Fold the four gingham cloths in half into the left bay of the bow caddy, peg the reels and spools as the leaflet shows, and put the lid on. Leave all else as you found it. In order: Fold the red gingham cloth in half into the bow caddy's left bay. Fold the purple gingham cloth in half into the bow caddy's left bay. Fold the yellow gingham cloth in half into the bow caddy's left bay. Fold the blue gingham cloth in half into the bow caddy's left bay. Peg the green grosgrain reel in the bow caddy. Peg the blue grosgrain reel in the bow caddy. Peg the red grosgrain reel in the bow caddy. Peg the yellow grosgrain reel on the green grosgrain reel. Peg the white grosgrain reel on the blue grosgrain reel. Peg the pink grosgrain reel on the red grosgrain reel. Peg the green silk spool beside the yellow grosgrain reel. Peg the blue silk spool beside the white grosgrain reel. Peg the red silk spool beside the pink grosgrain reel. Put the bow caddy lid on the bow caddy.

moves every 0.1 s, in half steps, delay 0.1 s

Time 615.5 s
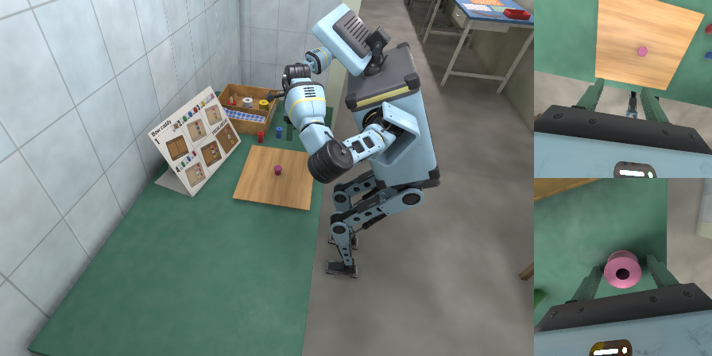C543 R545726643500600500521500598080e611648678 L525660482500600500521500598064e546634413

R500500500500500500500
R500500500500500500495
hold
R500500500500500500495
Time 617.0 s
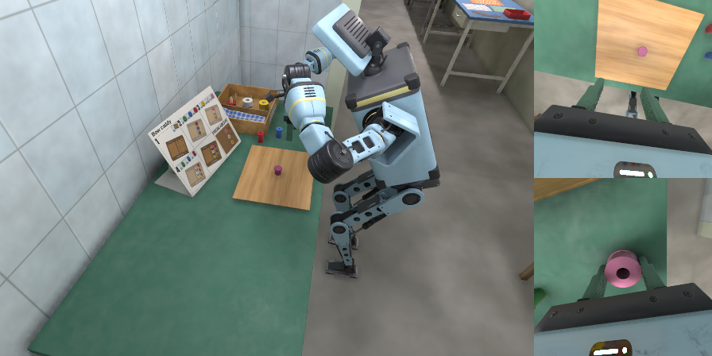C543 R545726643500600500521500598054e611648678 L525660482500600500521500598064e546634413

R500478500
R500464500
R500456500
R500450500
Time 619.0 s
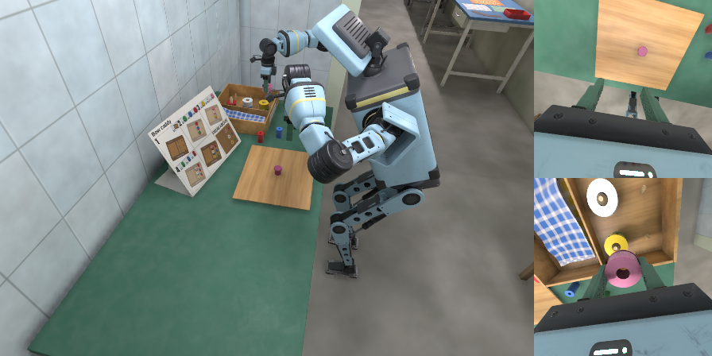C543 R497692631501600500521500598054e571635654 L525660482500600500521500598064e546634413

R414490480
R420490482
R427492483502500504500
R440492487
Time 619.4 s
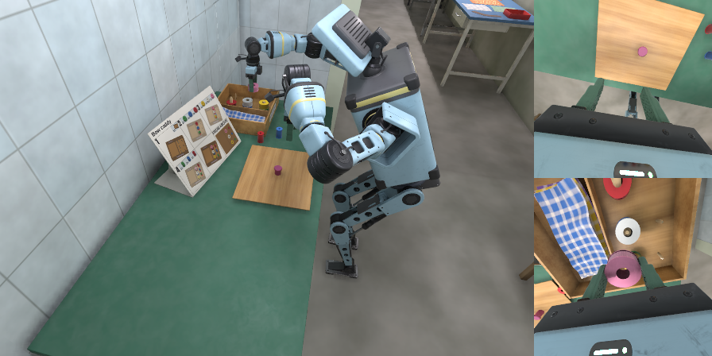C543 R480690627501600500521500598054e556638636 L524660482500600500521500598064e546634413

R458496492
R478496495
R493500499
hold
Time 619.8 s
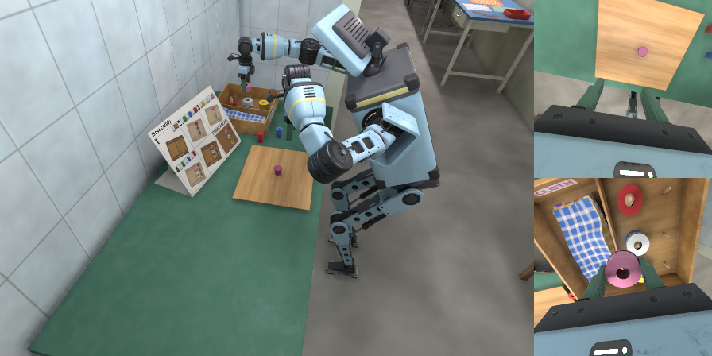C543 R474689625500600500521500598054e551640625 L524660482500600500521500598064e546634413

hold
hold
hold
B504498500
B516494500
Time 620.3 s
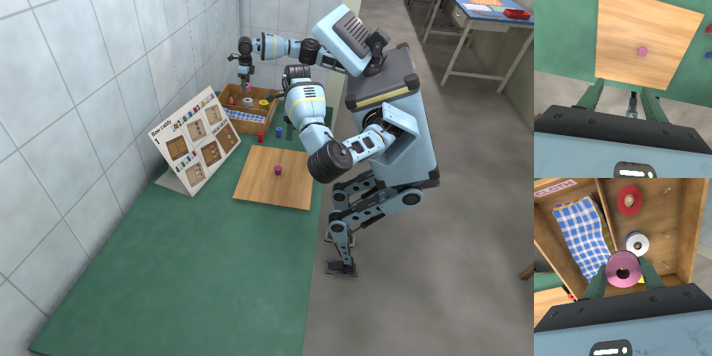C543 R474689625500600500521500598054e551640626 L525660482500600500521500598064e546634414

B530489500
B541485500
B545483500
B540485500
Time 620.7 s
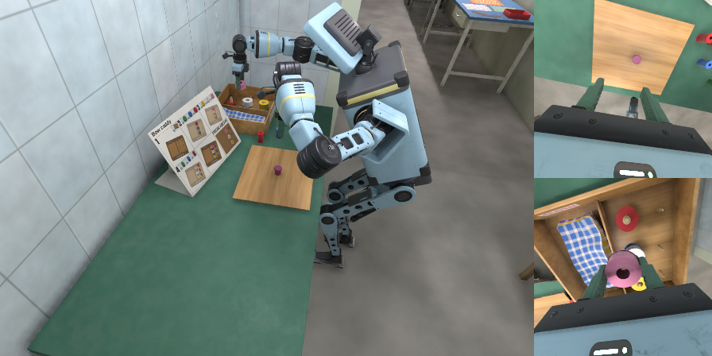C543 R461689633500600500521500598054e537640635 L512660490500600500521500598064e531634423

B528489500
B512495500
hold
hold
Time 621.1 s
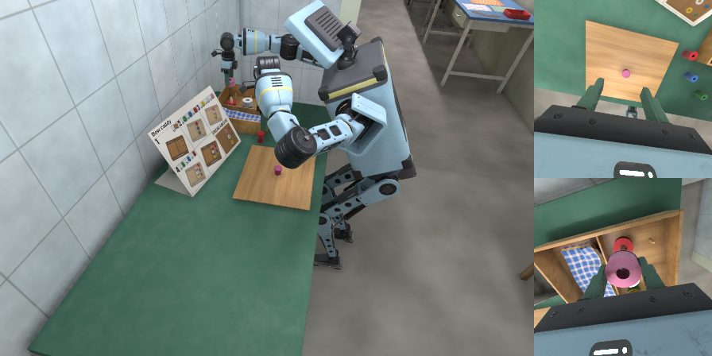C543 R452690640500600500521500598054e529640639 L502660497501600500521500598064e524634428

hold
hold
hold
hold
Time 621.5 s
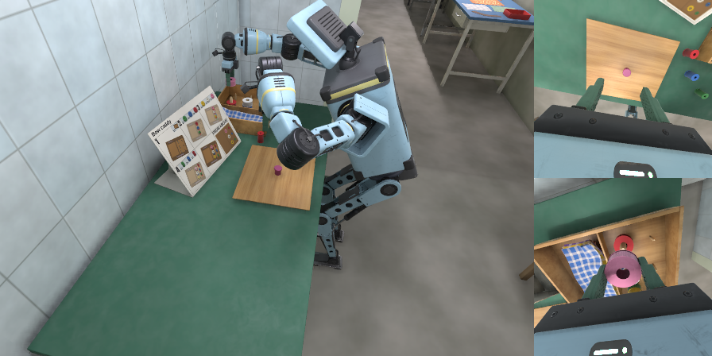C543 R453689639500600500521500598054e530640639 L503660496500600500521500598064e525634427

hold
R500508500
R500518500
R500526500
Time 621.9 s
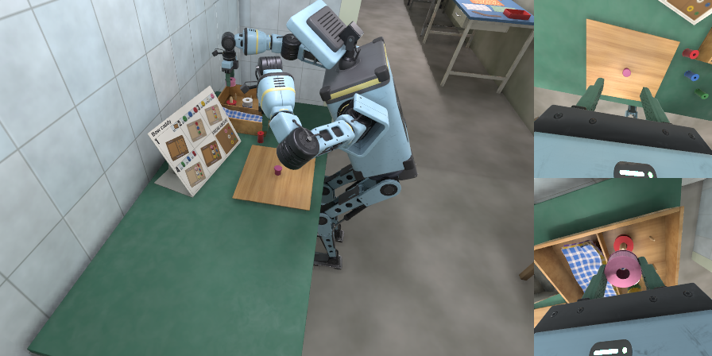C543 R453690639500600500521500598054e530640640 L503660496500600500521500598064e525634427

R500530500
R500538500
R500540500
R500540500
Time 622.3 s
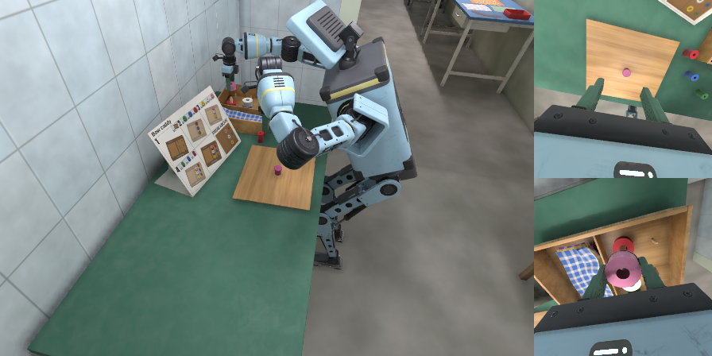C543 R453698639500600500521500598054e530644641 L503660496500600500521500598064e525634427

R498540501
R498532501
R500526500
R500520500
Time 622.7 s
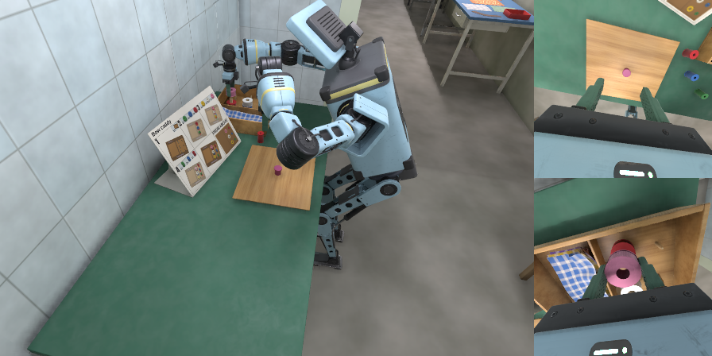C543 R452706639500600500521500598054e530648641 L503660496500600500521500598064e525634427

R500518500
R500516500
R500516500
R500514500
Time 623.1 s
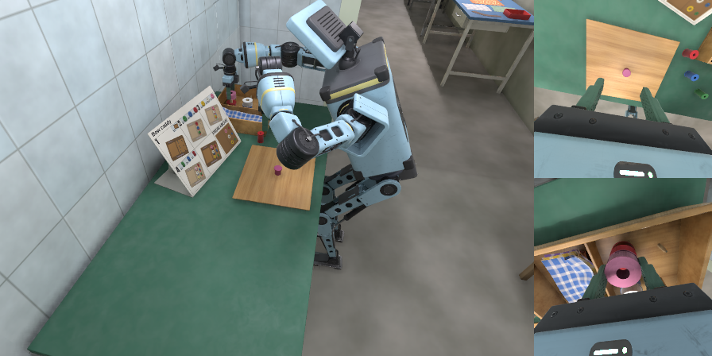C543 R452710639500600500521500598054e530650641 L503660496500600500521500598064e525634427

R500514500
R500510500
R500508500
hold
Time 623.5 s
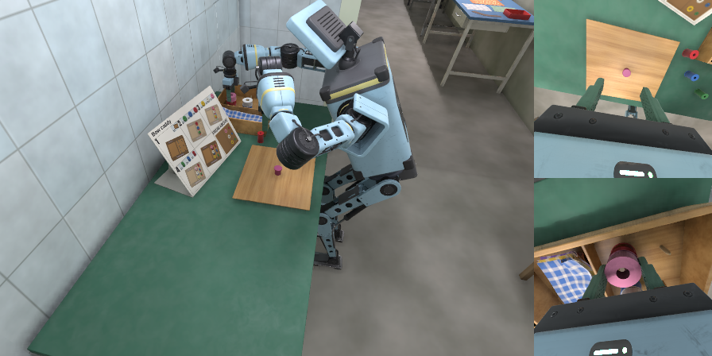C543 R452712639500600500521500598054e530652641 L503660496500600500521500598064e525634427

hold
hold
R501506502
R501514502
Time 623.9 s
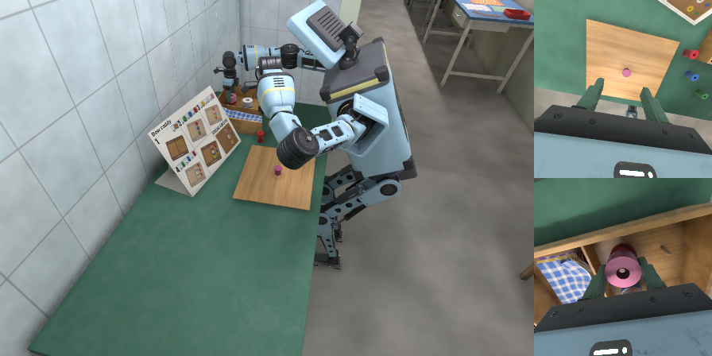C543 R452713639500600500521500598054e530652641 L503660496500600500521500598064e525634427

R500518500
R500516500
hold
hold
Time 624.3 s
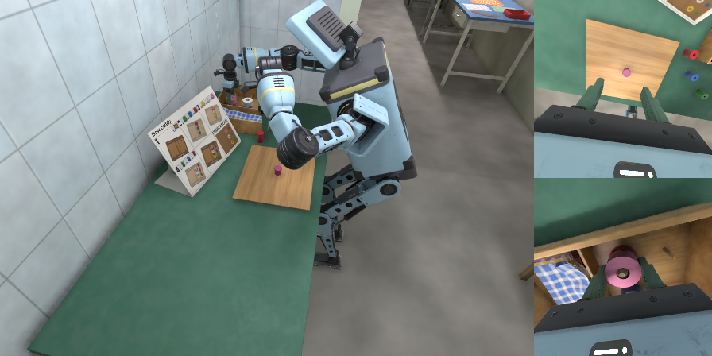C543 R453716639500600500521500598054e530654641 L503660496500600500521500598064e525634427

R500502500500500500511
hold
hold
hold
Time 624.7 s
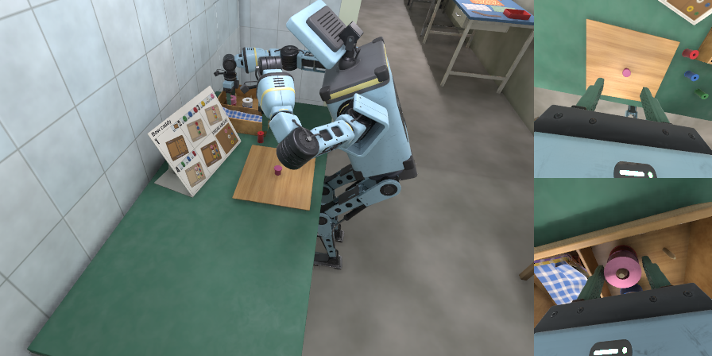C543 R453716639500600500521500598065e530654641 L503660496500600500521500598064e525634427

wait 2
R500498500
R500490500
R500480500
R500466500
R500456500e501470502
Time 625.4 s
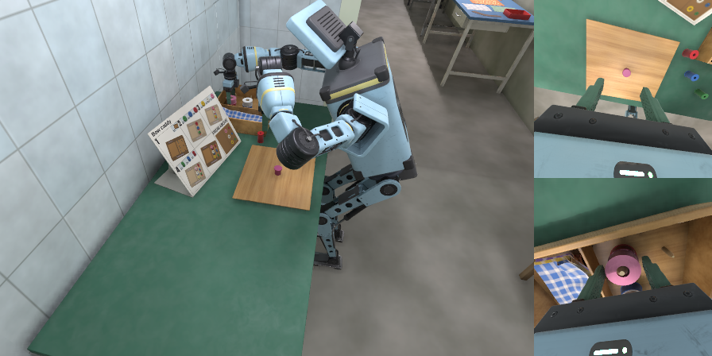C543 R453713639500600500521500598065e530652641 L503660496500600500521500598064e525634427

R502448499
R505448497
R521458489
R541470480
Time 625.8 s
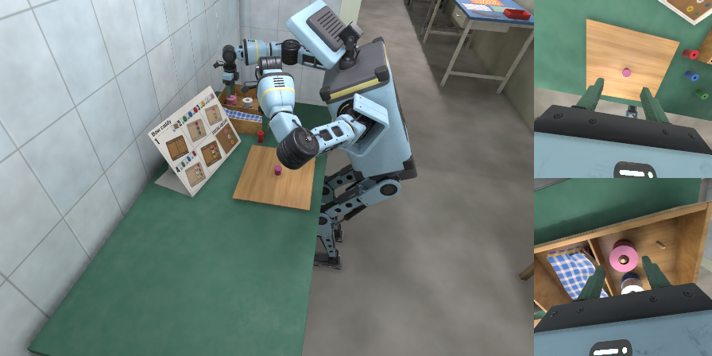C543 R454702639500600500521500598065e532644645 L503660496500600500521500598064e525634427

R557480472
R573490464e544472565 Le500500500
R582496457499500498497e543476559
R583498456e543482550
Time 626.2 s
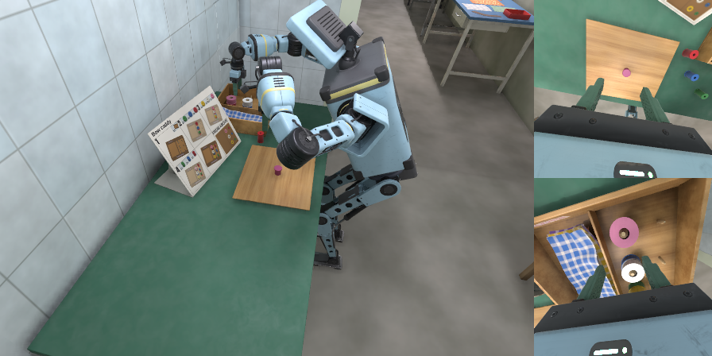C543 R467699632499600501521499598064e541639659 L503660496500600500521500598064e525634427

R584500458e539486543
R582500459e536486536
R582498457
R583496456
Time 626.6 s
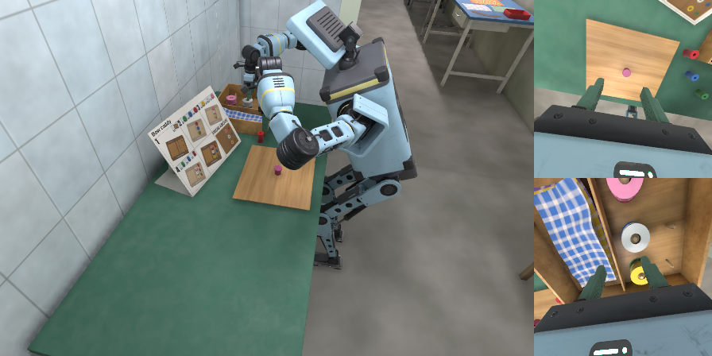C543 R485698623499600501521500598062e549635668 L503660496500600500521500598064e525634427

R582500459498500496497
R582500457e521488516
R582498457
R582498457
